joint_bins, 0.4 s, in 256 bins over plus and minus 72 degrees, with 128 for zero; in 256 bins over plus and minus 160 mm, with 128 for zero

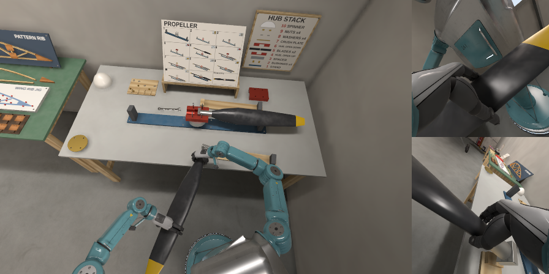R joints 64 46 -54 89 73 -62 -1, 580 -216 97, -6 9 -99, 81 59 0, 42, tips 15 21 124, 20 79 125, 4 76 125. L joints 105 34 -113 96 -29 76 83, 348 102 144, -31 -10 -95, 74 60 -30, 96, tips 15 11 123, 22 -102 125, 4 -98 126. Torso joints 276. Base. Camera 234 26 1199, 37 -29 -88, -55 -83 4

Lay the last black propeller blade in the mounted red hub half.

140 130 125 139 123 118 139 71 128 128 128 128 128 128 128 128 128 131 136 131 136 128 126 125 215 128 128 128 128 128 128 128 128 128 128 128 128 128
